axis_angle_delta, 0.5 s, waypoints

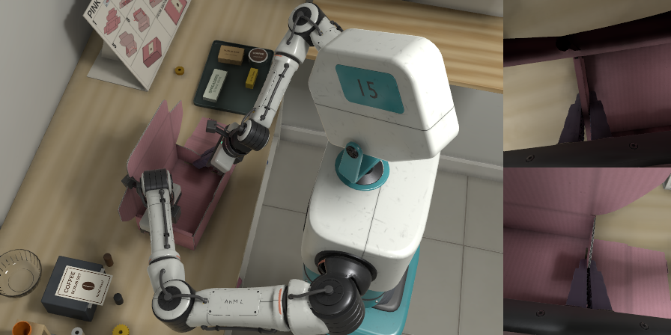R 482 -191 843, 58 -4 -81, -7 -100 0, 3. L 489 39 839, 1 0 -100, -7 -100 0, 9. Base. Camera 83 718 2399, 14 -51 -85, -95 -30 2

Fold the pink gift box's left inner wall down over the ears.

right position: -0.1 0.0 0.2; rotation: -0.16 0.99 0.02 0.6; gripper: 2.5
left position: -0.1 0.1 -0.8; rotation: -0.02 1.00 0.00 0.5; gripper: 0.8
base: 0.0 0.0 0.0
